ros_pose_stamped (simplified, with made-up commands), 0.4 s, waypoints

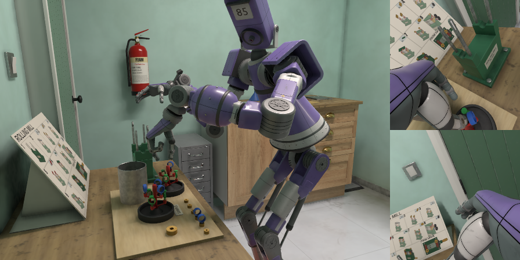R 528 -214 1078, 47 74 -49, 88 -45 16, 96, tips 15 -12 123, 21 106 124, 4 106 125, -13 107 122. L 548 189 926, -12 5 -99, -87 48 13, 18, tips 16 -24 125, 15 -70 125, 6 -43 74, -10 -40 66. Base. Camera 707 1116 1224, -28 -94 -22, -96 29 -3
right_pose: {position: {x: 0.5283, y: -0.2142, z: 1.0785}, orientation: {x: -0.715, y: -0.483, z: -0.464, w: 0.202}}
right_gripper: {position: 0.0960}
right_thumb: {thumb_x: 0.0150, thumb_y: -0.0120, thumb_z: 0.1231}
right_index: {index_x: 0.0211, index_y: 0.1057, index_z: 0.1242}
right_middle: {middle_x: 0.0040, middle_y: 0.1064, middle_z: 0.1253}
right_ring: {ring_x: -0.0125, ring_y: 0.1067, ring_z: 0.1216}
left_pose: {position: {x: 0.5476, y: 0.1893, z: 0.9260}, orientation: {x: 0.508, y: -0.859, z: -0.050, w: 0.039}}
left_gripper: {position: 0.0181}
left_thumb: {thumb_x: 0.0157, thumb_y: -0.0236, thumb_z: 0.1246}
left_index: {index_x: 0.0151, index_y: -0.0701, index_z: 0.1255}
left_middle: {middle_x: 0.0065, middle_y: -0.0431, middle_z: 0.0738}
left_ring: {ring_x: -0.0098, ring_y: -0.0400, ring_z: 0.0660}
base: {forward: 0.0000, left: 0.0000, turn_left: 0.000}

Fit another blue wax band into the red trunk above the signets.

right_pose: {position: {x: 0.5275, y: -0.2143, z: 1.0789}, orientation: {x: -0.715, y: -0.484, z: -0.464, w: 0.201}}
right_thumb: {thumb_x: 0.0149, thumb_y: -0.0120, thumb_z: 0.1231}
right_ring: {ring_x: -0.0126, ring_y: 0.1067, ring_z: 0.1216}
left_pose: {position: {x: 0.5209, y: 0.3328, z: 0.9146}, orientation: {x: 0.661, y: -0.737, z: -0.109, w: -0.089}}
left_gripper: {position: 0.0210}
left_thumb: {thumb_x: 0.0161, thumb_y: -0.0214, thumb_z: 0.1251}
left_index: {index_x: 0.0148, index_y: -0.0709, index_z: 0.1255}
left_middle: {middle_x: 0.0064, middle_y: -0.0431, middle_z: 0.0739}
left_ring: {ring_x: -0.0098, ring_y: -0.0400, ring_z: 0.0661}
base: {forward: -0.0001, left: -0.0001, turn_left: 0.000}
